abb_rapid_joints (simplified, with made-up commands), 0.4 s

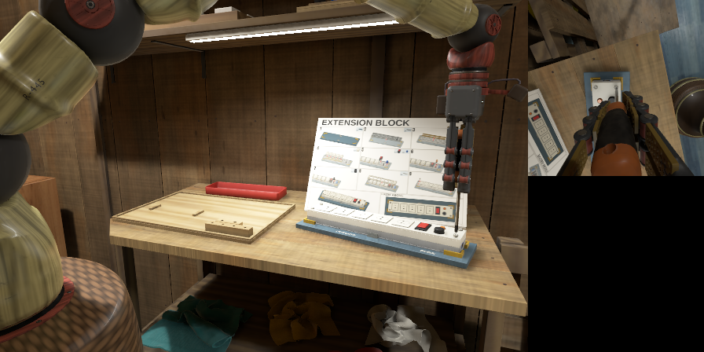R joints 29 44 12 51 0 73 -122, 710 -376 965, 0 0 -100, -100 -6 0, 27. Torso joints 140. Base. Camera -48 -530 1130, 74 64 -21, 65 -76 -2
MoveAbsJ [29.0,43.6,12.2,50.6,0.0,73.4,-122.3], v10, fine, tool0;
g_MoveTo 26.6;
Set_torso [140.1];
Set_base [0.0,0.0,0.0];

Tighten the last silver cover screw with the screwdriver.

MoveAbsJ [29.0,43.8,12.6,50.9,0.1,72.7,-120.3], v20, fine, tool0;
g_MoveTo 0.0;
